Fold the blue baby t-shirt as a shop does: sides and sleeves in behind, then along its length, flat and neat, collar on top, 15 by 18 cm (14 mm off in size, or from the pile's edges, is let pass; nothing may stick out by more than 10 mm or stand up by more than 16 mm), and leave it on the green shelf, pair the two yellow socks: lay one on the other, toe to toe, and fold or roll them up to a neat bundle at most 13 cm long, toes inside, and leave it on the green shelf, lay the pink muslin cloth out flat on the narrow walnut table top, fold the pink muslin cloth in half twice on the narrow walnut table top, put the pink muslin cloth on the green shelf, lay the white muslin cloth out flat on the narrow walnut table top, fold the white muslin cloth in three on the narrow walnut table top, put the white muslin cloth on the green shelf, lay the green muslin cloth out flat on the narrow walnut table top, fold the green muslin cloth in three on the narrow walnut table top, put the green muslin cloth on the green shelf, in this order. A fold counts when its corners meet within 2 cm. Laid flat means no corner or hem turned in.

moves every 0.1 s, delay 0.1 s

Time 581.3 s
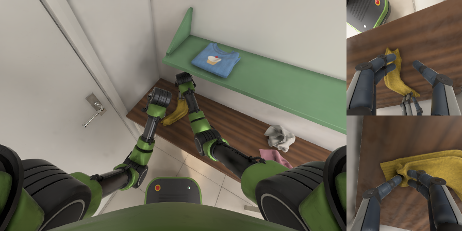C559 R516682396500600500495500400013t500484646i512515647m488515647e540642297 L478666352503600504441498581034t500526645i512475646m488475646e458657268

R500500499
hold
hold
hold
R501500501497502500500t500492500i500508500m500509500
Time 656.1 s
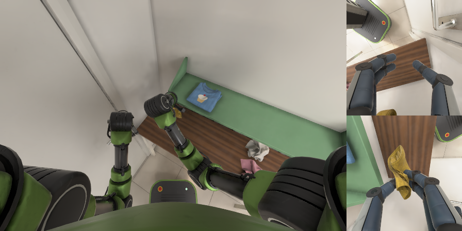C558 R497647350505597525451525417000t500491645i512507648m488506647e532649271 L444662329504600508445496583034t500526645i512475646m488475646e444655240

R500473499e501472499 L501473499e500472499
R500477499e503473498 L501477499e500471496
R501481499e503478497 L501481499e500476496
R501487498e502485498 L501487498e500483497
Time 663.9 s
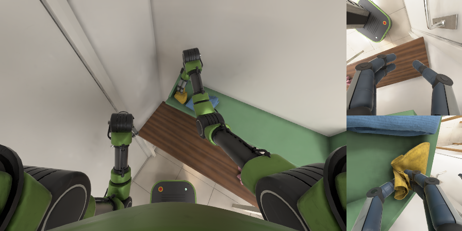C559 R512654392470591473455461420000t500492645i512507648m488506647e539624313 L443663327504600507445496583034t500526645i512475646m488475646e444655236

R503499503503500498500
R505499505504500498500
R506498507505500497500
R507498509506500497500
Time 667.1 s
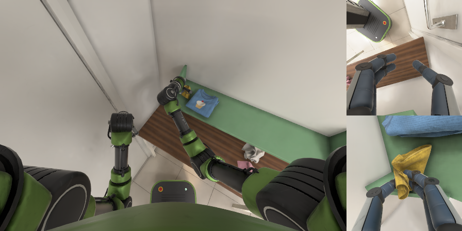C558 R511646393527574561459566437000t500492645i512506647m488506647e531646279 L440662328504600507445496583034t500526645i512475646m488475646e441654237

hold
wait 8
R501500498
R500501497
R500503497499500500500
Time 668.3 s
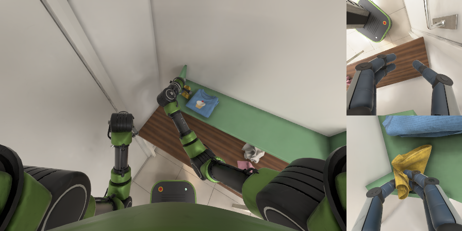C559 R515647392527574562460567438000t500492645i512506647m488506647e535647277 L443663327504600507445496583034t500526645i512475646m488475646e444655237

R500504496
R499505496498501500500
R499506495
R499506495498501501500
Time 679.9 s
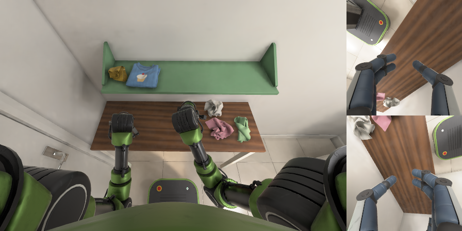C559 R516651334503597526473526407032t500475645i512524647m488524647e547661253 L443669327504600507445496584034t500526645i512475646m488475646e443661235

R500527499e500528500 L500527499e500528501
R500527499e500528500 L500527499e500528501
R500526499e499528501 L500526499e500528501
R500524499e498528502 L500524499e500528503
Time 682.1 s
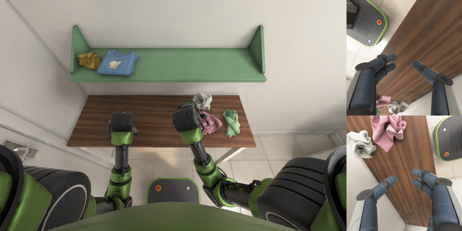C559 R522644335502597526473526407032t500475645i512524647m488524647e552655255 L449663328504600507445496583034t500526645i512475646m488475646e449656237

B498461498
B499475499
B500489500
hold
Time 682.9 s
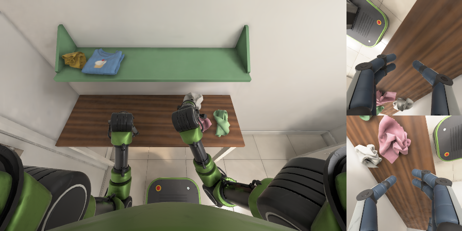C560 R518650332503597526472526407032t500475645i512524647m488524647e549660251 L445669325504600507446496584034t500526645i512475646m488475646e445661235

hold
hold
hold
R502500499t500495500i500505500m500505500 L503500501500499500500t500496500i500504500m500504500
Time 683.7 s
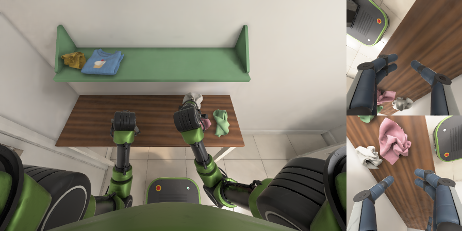C560 R521650332502597525471525408045t500468646i512531647m488531647e549661251 L449670328504600507443496582025t500521645i512479646m488479646e444661237

R528503499499502502500 L535508520500491499500t500499500i500502500m500501500
R533504499498502502500 L542510524500490499500t500503501i500498501m500498501
R538505499498502503500 L548512527499489499500
R541506498498502503500 L551512529499488499500
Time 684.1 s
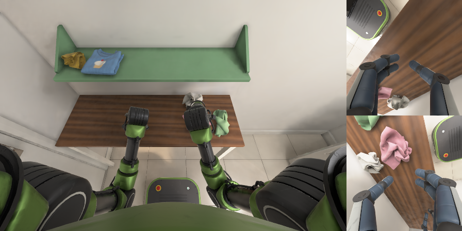C560 R530651332500597524469522408046t500468646i512531647m488531647e552661247 L460673335504600507435497576024t500521645i512480646m488480646e446661247

R542507498498503503500 L553513529500487499500
R542507498498503503500 L553513528500487499500
R541508498498503503500 L553513527500487499500
R542508498498505503500 L553513527499488499500
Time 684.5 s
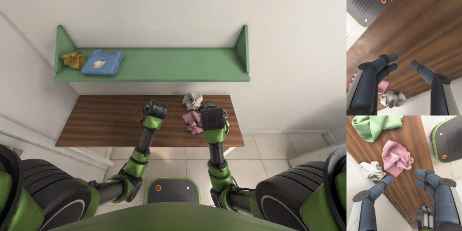C560 R543654331497598521465519408046t500468646i512531647m488531647e555661242 L477677344503600507425498566026t500522645i512479647m488479646e453659259

R542509498499507504500 L553514527498488500500
R542510499498509505500 L553514527498488500500
R542512499498509506500 L553514526497488501500
R542513499498510506500 L554514525497488501500
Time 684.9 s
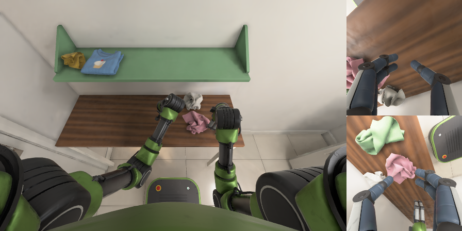C560 R556657331493598519457515411046t500468646i512531647m488531647e555661239 L494682353502600505417499555026t500522645i512479647m488479646e463655271

R542513499498510506500 L553514524497488501500
R540513498498510505500 L550514522498489500500
R537513499498509505500 L546512520498490500500
R532511499499507504500 L539511517498491500500
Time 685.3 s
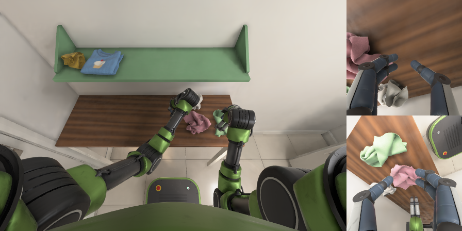C560 R569662331489598518447509416046t500468646i512531647m488531647e554661238 L510687360500600502410499545026t500522645i512479647m488479646e475646283

R526509499499506503500 L533508513499492500500
R519507499499505502500 L524506510499494500500
R513505499 L517504506
L509502503
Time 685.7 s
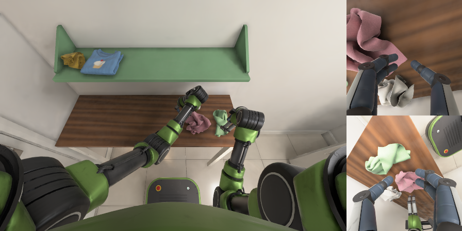C559 R576659334486598517443506418046t500468646i512531647m488531647e556656242 L518684366500600500407500536026t500522645i512479647m488479646e483634291

R503500499500501500500 L504500501500499499500
hold
hold
hold
hold
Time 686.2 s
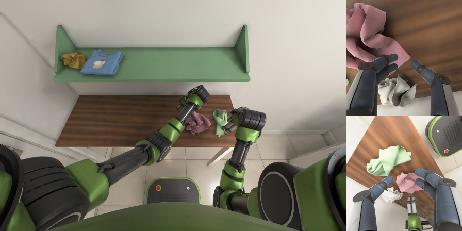C560 R577665331486598517441506419046t500468646i512531647m488531647e554661239 L520690364500600500407500537026t500522645i512479647m488479646e483638290

hold
R498499499 L498500500
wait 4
L500500499
L501501499
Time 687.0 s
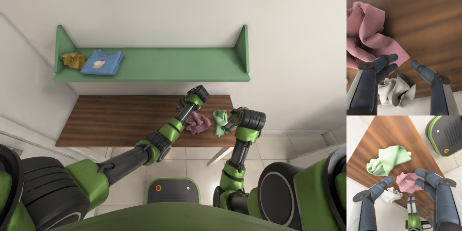C560 R577665331486598517441506419046t500468646i512531647m488531647e554661239 L520690364500600500407500537026t500522645i512479647m488479646e483638290

L503503499
L504506498500499500500
L506509498
L506511498
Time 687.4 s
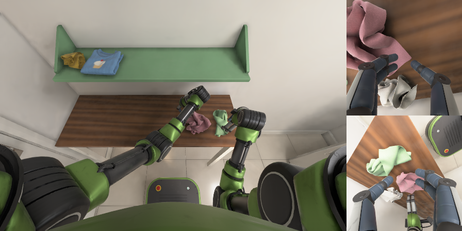C560 R577665331486598517441506419046t500468646i512531647m488531647e554661239 L522692364500600500407500536026t500522645i512479647m488479646e484638290

L505513499500499500500
L503513499
L501513499
L500511499
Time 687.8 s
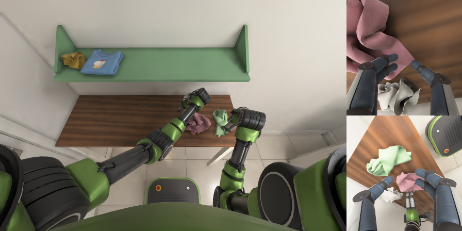C560 R577665331486598517441506419046t500468646i512531647m488531647e554661239 L523696364500600500407500536026t500522645i512479647m488479646e485637291

L500508499
L500505499
L499503499
L499501499
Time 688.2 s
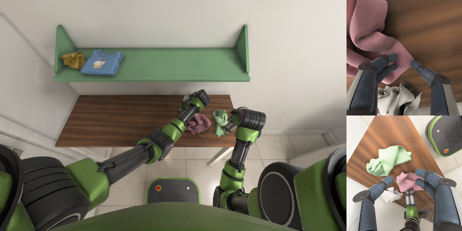C560 R577665331486598517441506419046t500468646i512531647m488531647e554661239 L523699364500600500407500536026t500522645i512479647m488479646e485636291

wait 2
L500500498t500496500i500505500m500505500
L501500498
L503500498
L503500498t500496500i500505500m500505500
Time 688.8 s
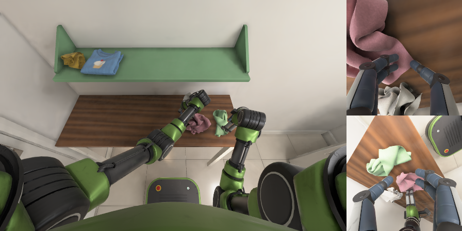C560 R577665331486598517441506419046t500468646i512531647m488531647e554661239 L524699364500600500407500536020t500519645i512482646m488483646e485636291

L503500497t500496500i500505500m500504500
L503499497m500504500
L503500497t500496500i500504500m500504500
L503500498t500496500i500504500m500504500
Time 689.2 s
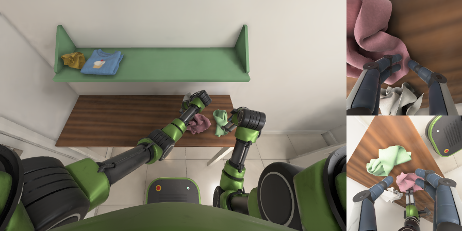C560 R577665331486598517441506419046t500468646i512531647m488531647e554661239 L525699363500600500407500536010t500515645i512488646m488488646e486636291

L504499498i500504500m500504500
L504499498t500496501i500504501m500504501
L504499498t500496500i500504500m500504500
L503500498t500496500i500504500m500504500
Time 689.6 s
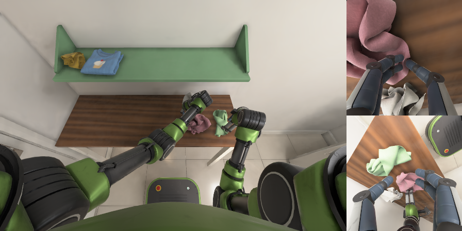C560 R577665331486598517441506419046t500468646i512531647m488531647e554661239 L527698363500600500407500536001t500510646i512493647m488493647e487635291

Lt500495500i500505500m500505500
L500500498t500495500i500505500m500505500
Lt500494500i500506500m500506500
Lt500493497i500506498m500505498
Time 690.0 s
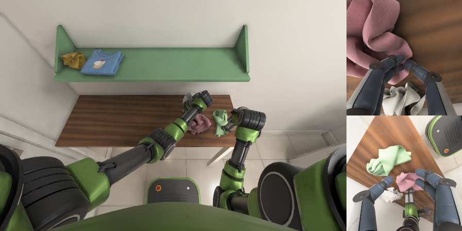C560 R577665331486598517441506419046t500468646i512531647m488531647e554661239 L527698363500600500407500536000t500510647i512494648m488494648e487635291

Lt500483492i500513494m500513494
Lt500474485i500520489m500520489
Lt500472484i500522488m500521489
hold
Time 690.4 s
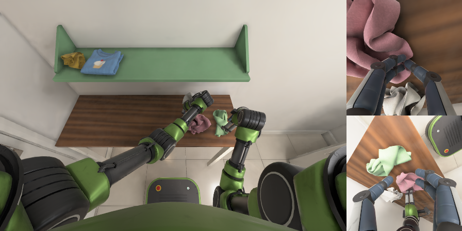C560 R577665331486598517441506419046t500468646i512531647m488531647e554661239 L527698363500600500407500536000t500509646i512496647m488496647e487635291

hold
L499499498501500500500
L498495497
L496489496503501500500
L494482495505502500500
L492475492507503500500i500519490
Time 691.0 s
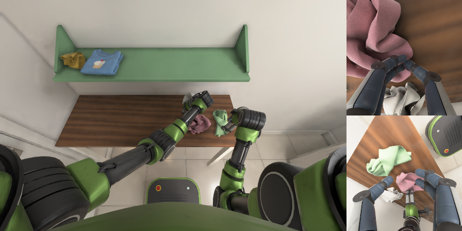C560 R577665331486598517441506419046t500468646i512531647m488531647e554661239 L527697362500600502407499536000t500508646i512497647m488496647e486637289

L489470489508504500500
L486465485510507500500
L482462480511510500500
L479460474512513499500
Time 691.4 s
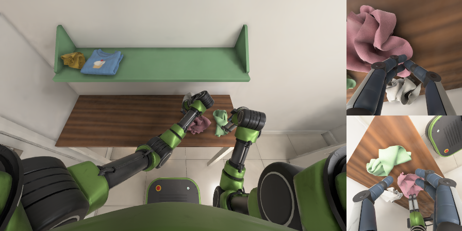C560 R577665331486598517441506419046t500468646i512531647m488531647e554661239 L523686358501599512409495542000t500508646i512497647m488496647e480645281

L475460470513514499500
L473461467513515499500
L472462467513515500500
L471464470512515500500
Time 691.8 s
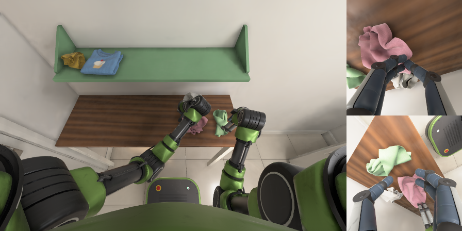C560 R577665331486598517441506419046t500468646i512531647m488531647e554661239 L515673349505596526417490555000t500508646i512497647m488496647e470654268

L472466474512515501500
L472467477511516503500
L472468480510516506500
L472470482510517508500
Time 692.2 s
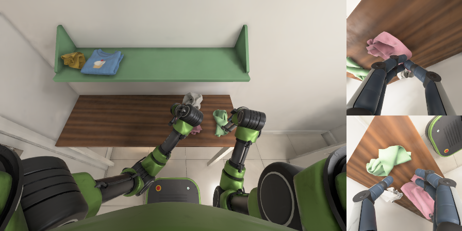C560 R577665331486598517441506419046t500468646i512531647m488531647e554661239 L508664343509593535426482565000t500508646i512497647m488496647e461658259

L471471484510516509500
L471472485510517508500
L471472486509517508500
L471474488509516508500
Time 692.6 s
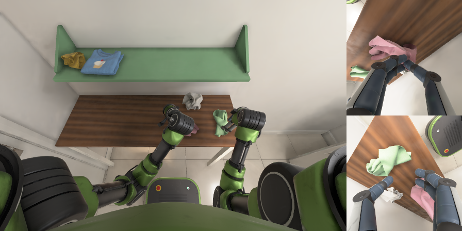C560 R577665331486598517441506419046t500468646i512531647m488531647e554661239 L499655339508590544442469575000t500508646i512497647m488496647e453660251

L473477490508515508500
L476481493508513507500
L480484495506511506500
L484488496505508504500
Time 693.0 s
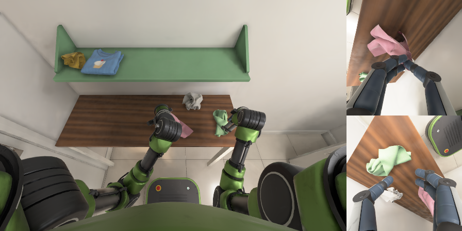C560 R577665331486598517441506419046t500468646i512531647m488531647e555661240 L490647336508586550459457580000t500508646i512498647m488496647e447661245

L488491497504506503500
L492495498503504502500
hold
L498499499
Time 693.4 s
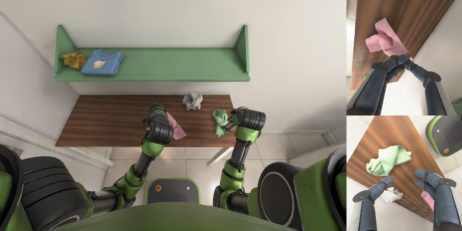C560 R577665331486598517441506419046t500468646i512531647m488531647e555661240 L487645336509584553464453581000t500508646i512498647m488496647e444661242

hold
hold
hold
R499496499e500497500 L500496499e500497500
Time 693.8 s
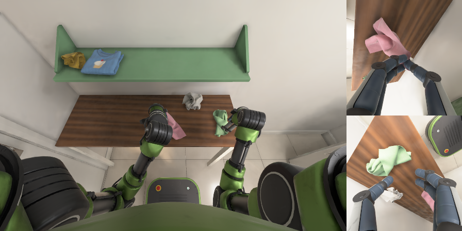C560 R577665331486598517441506419046t500468646i512531647m488531647e555661240 L487645336509584553465453581000t500508646i512498647m488496647e444661242

R499490499e500491500 L500490499e500491500
R499481499e500482500 L500481499e501482501
R500473499e500476501 L499473499e501476502
R500466499e501472504 L499466498e504472504
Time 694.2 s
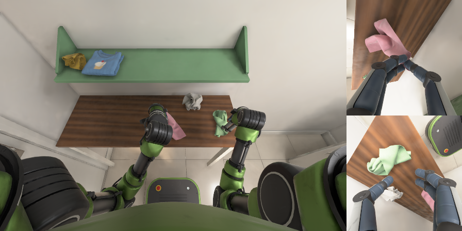C558 R573658331486598517442506419046t500468646i512531647m488531647e551654240 L483638336509584553464453581000t500508646i512498647m488496647e441654242

R500466499e501472503 L499466498e503471503
R500468499e501471502 L500468499e502471502
R500470499e500471501 L500470499e501471501
R499471499e500471500 L500471499e501471501
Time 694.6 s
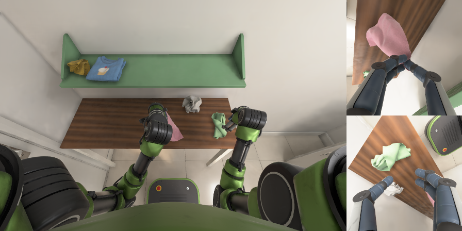C558 R576655336486598517442506419046t500468646i512531647m488531647e555652245 L486635340508584553464453581000t500508646i512498647m488496647e445652247

R499471499e500472500 L499471499e500472500
R499471499e500472500 L499471499e500472500
R500472499e500472500 L499472499e500472500
R500472499e500472500 L500472499e500472500
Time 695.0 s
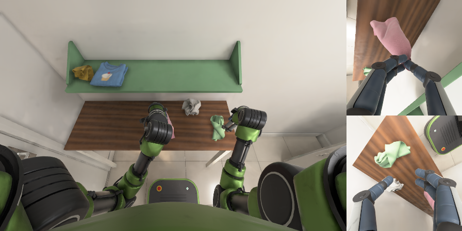C558 R579658333486598517442506419046t500468646i512531647m488531647e558657243 L489638337508584553464453580000t500508646i512498647m488496647e448657244

R500473499e500472499 L500473499e499472499
R499476499e499472496 L500477498e497472497
R499483499e499477495 L499483498e496477496
hold
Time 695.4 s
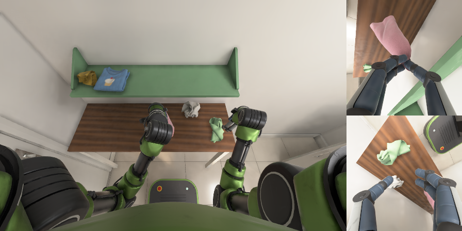C559 R576656334486598517443506418046t500468646i512531647m488531647e556652243 L486636337508584553463453580000t500508646i512498647m488496647e446652243

hold
hold
R500498499
hold
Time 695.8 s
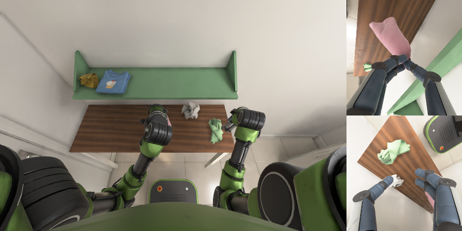C558 R581659330486598517442506419046t500468646i512531647m488531647e559655238 L491639334509584553464453581000t500508646i512498647m488496647e449655240

L500499499
hold
hold
hold
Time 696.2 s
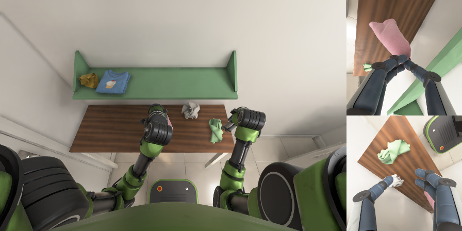C558 R581659330486598517442506419046t500468646i512531647m488531647e559655238 L491639334509584553464453581000t500508646i512498647m488496647e449655240

hold
hold
hold
hold
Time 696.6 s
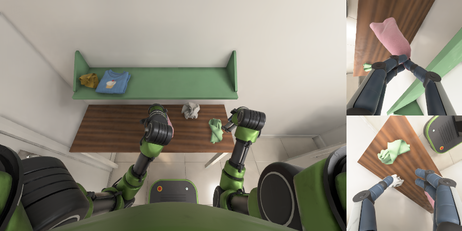C558 R581659330486598517442506419046t500468646i512531647m488531647e559655238 L491639334509584553464453581000t500508646i512498647m488496647e449655240

hold
hold
hold
hold
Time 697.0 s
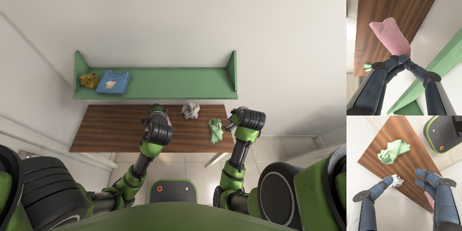C558 R581659330486598517442506419046t500468646i512531647m488531647e559655238 L491639334509584553464453581000t500508646i512498647m488496647e449655240

hold
hold
hold
hold
R497502499501500501500t500496500i500503500m500504500
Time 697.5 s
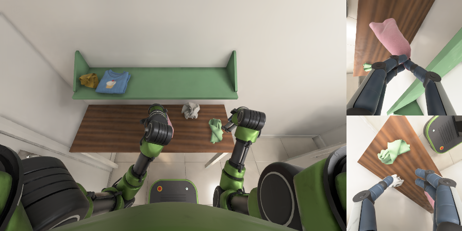C558 R581659330486598517442506419046t500468646i512531647m488531647e559655238 L491639334509584553464453581000t500508646i512498647m488496647e449655240

R494505498501499502500
R489509498502499503500t500497500m500503500
R485513497502499505500
R479519496503498507500
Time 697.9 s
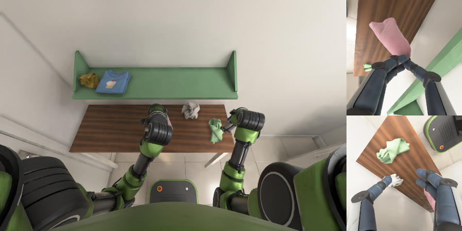C558 R579660329484597518442506419052t500465645i512534647m488534647e558655235 L491639334509584553464453581000t500508646i512498647m488496647e449655240

R473524496504498509500
R468529495505497510500
R464532494506497511500
R462534494507497512500
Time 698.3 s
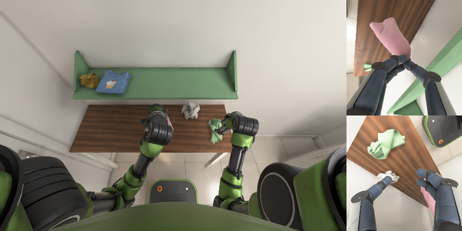C558 R569670329473594522444504417052t500465645i512534647m488534647e556654225 L491639334509584553464453581000t500508646i512498647m488496647e449655240

R461535493507497513500
R461535493508497513500
R461535492509497513500
R461535492510497512500
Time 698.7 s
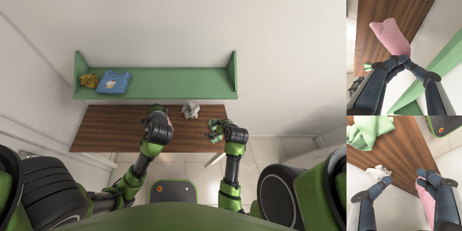C558 R556681327460587529446503416052t500465645i512534647m488534647e555652213 L491639334509584553464453581000t500508646i512498647m488496647e449655240

R461534491511497512500
R463532491511497511500
R465529491510498510500
R470525493508498509500
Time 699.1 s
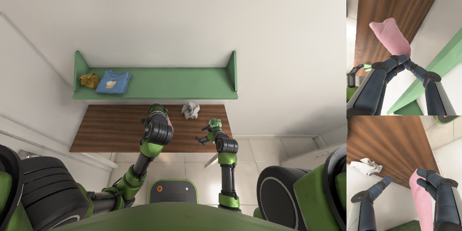C558 R544691325449578536449506414052t500465645i512534647m488534647e557648204 L491639334509584553464453581000t500508646i512498647m488496647e449655240

R475521494507498508500
R482516495505499506500
R487511496504499504500
hold
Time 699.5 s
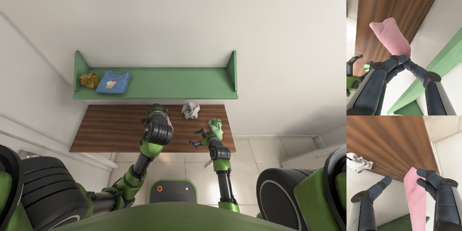C558 R538696324443572540449508414052t500465645i512534647m488534647e559647201 L491639334509584553464453581000t500508646i512498647m488496647e449655240

R496503498
hold
R499500499
hold
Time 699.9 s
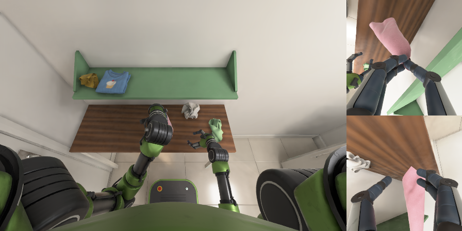C558 R536698324442571541450509414052t500465645i512534647m488534647e560647200 L491639334509584553464453581000t500508646i512498647m488496647e449655240

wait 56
L500499500500499499500
L500499500500498497500
L501499501501496495500
L502498502502494492500
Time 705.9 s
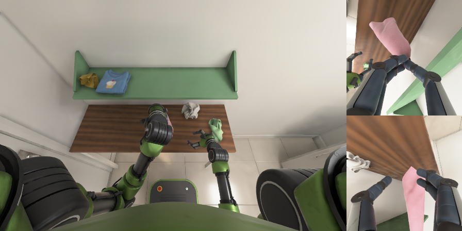C558 R536698324442571541450509414052t500465645i512534647m488534647e560647200 L491639334509584553463453580000t500508646i512498647m488496647e449655241

L503498504502491489500
L503498505503489487500
L503498506503486484500
L504498507504485483500
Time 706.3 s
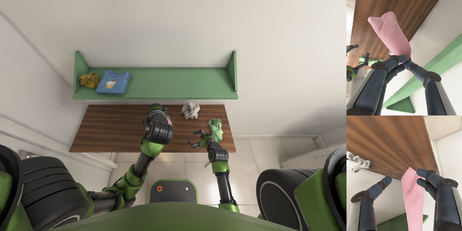C558 R536698324442571541450509414052t500465645i512534647m488534647e560647200 L492638336514581556450457575000t500508646i512498647m488496647e450655241

L504497507504484481500
L504497506504484481500
L503497505504484481500
L503498504504484481500
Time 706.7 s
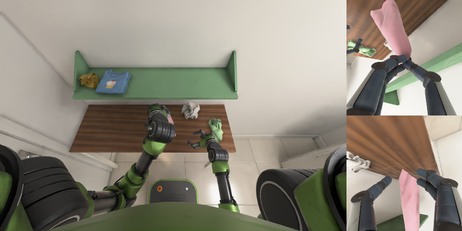C558 R536698324442571541450509414052t500465645i512534647m488534647e560647200 L493637338520576562430466563000t500508646i512498647m488496647e450655242

L502499504504483481500
L502499503504483481500
L501499502504483480500
L500499500503484480500
